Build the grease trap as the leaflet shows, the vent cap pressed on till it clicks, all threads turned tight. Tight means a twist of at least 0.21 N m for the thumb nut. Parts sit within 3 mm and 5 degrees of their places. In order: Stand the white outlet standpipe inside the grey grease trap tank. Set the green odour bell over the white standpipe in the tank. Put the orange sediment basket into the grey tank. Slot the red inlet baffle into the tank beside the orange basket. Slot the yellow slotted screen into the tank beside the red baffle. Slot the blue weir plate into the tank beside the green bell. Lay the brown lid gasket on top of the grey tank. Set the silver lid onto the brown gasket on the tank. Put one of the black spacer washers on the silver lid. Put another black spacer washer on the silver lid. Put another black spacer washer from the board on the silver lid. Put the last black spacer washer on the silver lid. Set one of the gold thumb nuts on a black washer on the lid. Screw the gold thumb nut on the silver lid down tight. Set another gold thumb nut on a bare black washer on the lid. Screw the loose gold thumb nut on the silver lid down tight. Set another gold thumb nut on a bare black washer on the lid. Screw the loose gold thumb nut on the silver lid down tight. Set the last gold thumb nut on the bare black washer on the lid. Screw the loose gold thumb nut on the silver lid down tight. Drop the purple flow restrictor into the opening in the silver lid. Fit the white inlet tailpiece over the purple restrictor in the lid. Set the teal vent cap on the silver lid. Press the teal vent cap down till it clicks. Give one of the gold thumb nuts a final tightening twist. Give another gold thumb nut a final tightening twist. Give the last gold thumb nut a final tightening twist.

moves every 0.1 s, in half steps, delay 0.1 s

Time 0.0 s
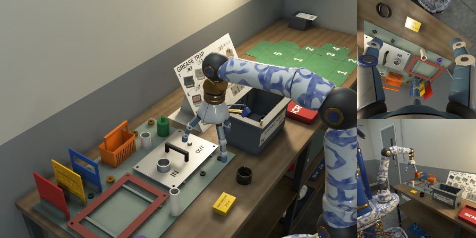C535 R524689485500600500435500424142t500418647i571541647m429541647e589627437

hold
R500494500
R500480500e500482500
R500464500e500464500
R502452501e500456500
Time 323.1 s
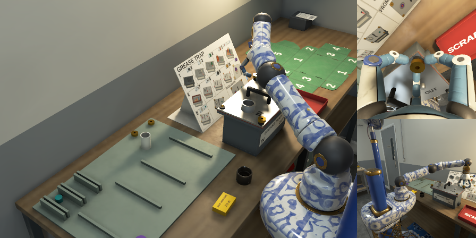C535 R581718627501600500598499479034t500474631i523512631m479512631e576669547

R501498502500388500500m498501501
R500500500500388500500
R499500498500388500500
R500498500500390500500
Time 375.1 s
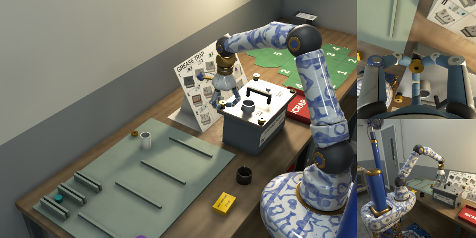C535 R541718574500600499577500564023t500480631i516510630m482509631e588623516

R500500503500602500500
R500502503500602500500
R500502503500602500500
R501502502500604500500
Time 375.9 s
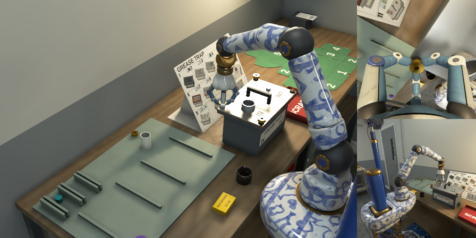C535 R541718574500600499581499441023t500481631i517510630m482509631e581623511

hold
R501502502t500504498i493496496m508496496
Rt500501499i497499499m503498499
R500502500500496500500t500499500i500501500m499500500
R500502500500488500500t500499500i501501500e508500504
R500502500500474500500t500498500i501501500m499501500
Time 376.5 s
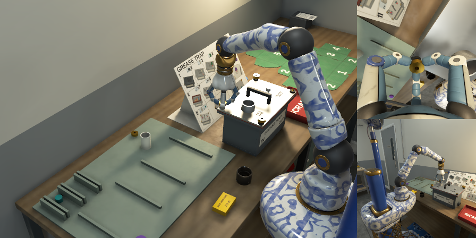C535 R541718574500600499582500443025t500479631i518511631m481510631e581623511

R501502502500440500500t500498500i502501500m498501500
R500500500500410500500t500496500i503501500m497502500
R500498500500394500500t500497500m498502500
R500498500501394502500
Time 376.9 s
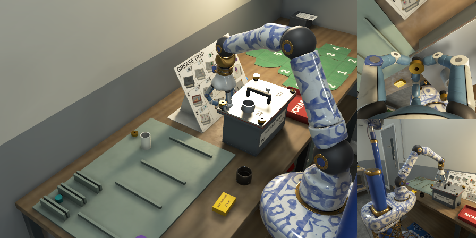C535 R541718574500600499599499489032t500476631i520512631m478511631e583623513

R500500500501394502500t500498501i502501501m499501501
R500500500500392500500m499501501e520502515
R500500500500394500500t500498501i502501501
R501500502500392500500t500499501
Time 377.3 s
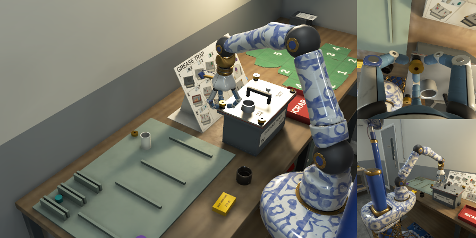C535 R541718574500600500577500564036t500474632i522513632m477513632e587623515

R500500500500392500500i501500501
R500500500500392500500
R500500500500394500500
R500500500500394500500e521506517
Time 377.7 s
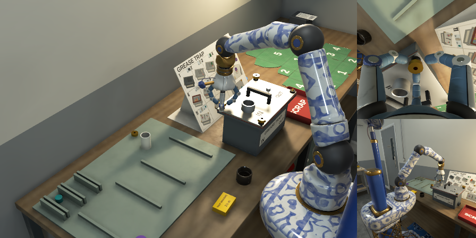C535 R541718574500600500507500600037t500473632i523513633m477513632e590624518

R500500500500392500500
R501500502500394500500
R500498500500392500500
R500498500500392500500
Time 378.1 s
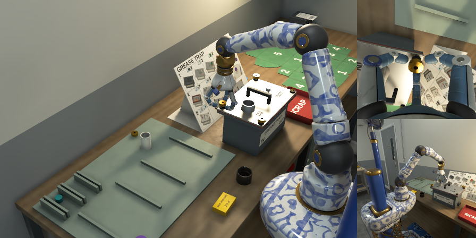C535 R541718574500600500433500574037t500473632i523513633m477513632e595625521

R502500499500392500500
R502500499500394500500e525512522
R500500500500394500500
R500500500500392500500
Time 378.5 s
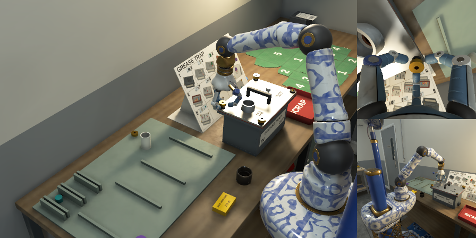C535 R541718574500600500400500503037t500473632i523513633m477513632e599627524

R500500500500392500500
R499500498500394500500
R500500500500394500500
R500500500500394500500e523520526
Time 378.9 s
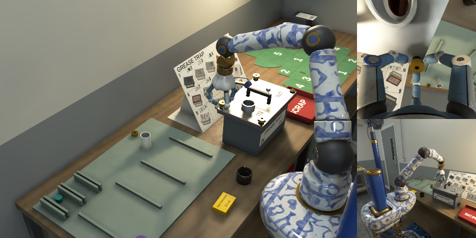C535 R541718574500600500429500430037t500473632i523513633m477513632e603629528

R500500500500394500500
R500500500500394500500
R500500500500392500500
R500500500500392500500
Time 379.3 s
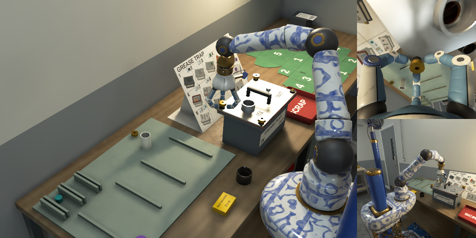C535 R541718574500600500501500400037t500473632i523513633m477513632e608634533

R500500500500394500500
R502500499500400500500e520528522
R500500500500436500500
R500500500500478500500
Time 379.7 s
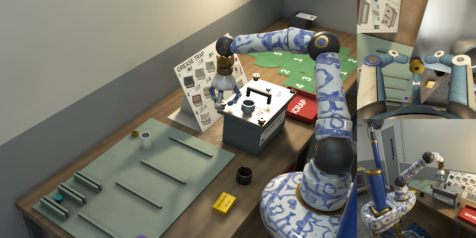C535 R541718574500600500569499427037t500473632i523513633m477513632e612639538

R499500498
hold
Rt500503500i498499500m502499501
R500498497t500509500i493496500m507496501
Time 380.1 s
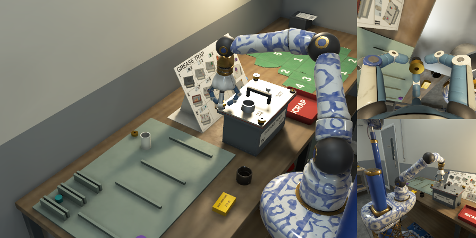C535 R541718574501600500571499430037t500473632i523513633m477513632e612640539

R499496496500502500500t500506500i494497500m505497500
R500496497500506500500t500503498i495497497m505497497
R500498497500512500500t500507495i490494492m510495492
R499498498500524500500t500513492i484491487m516491488
